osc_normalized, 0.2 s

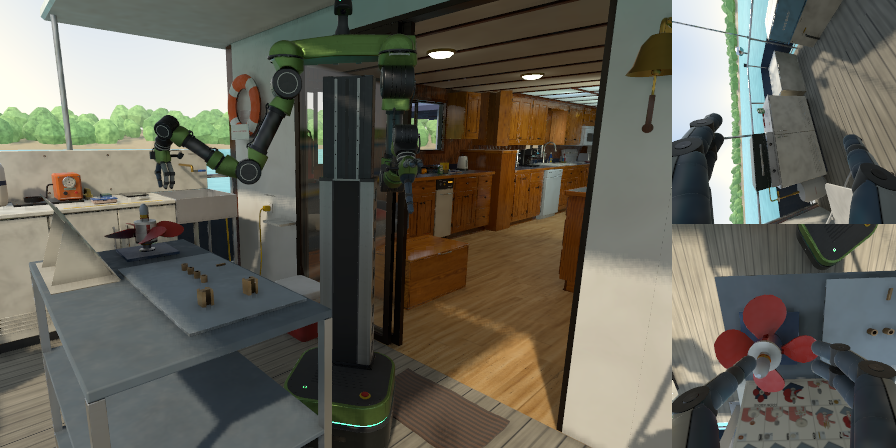R 248 -689 287, 0 1 -100, 54 84 1, 60, tips 0 -39 145, 12 38 146, -12 37 146. L 495 313 332, 91 20 -37, -36 -8 -93, 126, tips 0 75 145, 12 -74 147, -12 -74 147. Base. Camera 1697 360 456, -96 -22 -20, -23 97 0

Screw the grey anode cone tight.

done
